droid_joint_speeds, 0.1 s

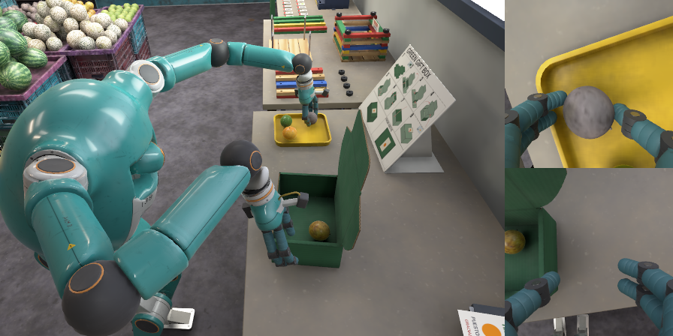R joints 102 77 -62 119 -100 85 -22, 526 -209 180, 37 1 -93, -1 -100 -1, 59, tips 0 -39 145, 12 38 147, -12 38 146. L joints 70 81 -49 71 -99 74 -97, 578 541 33, 19 12 -98, -25 -96 -16, 50, tips 0 31 145, 12 -30 147, -12 -41 146. Torso joints 404. Base. Camera 535 -711 790, -12 77 -63, 99 12 -4

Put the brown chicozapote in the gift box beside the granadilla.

[-0.01, 0.03, 0.01, 0.03, 0.01, -0.01, 0.01, 0.53, 0.000, 0.000, 0.000, 0.000, 0.000, 0.000, 0.000, 0.000, 0.000, 0.25, 0.27, 0.14, 0.34, 0.14, 0.40, 0.25, 0.75, 0.000, 0.000, 0.000, 0.000, 0.000, 0.000, 0.000, 0.000, 0.000, 0.001, 0.000, 0.000, 0.00]
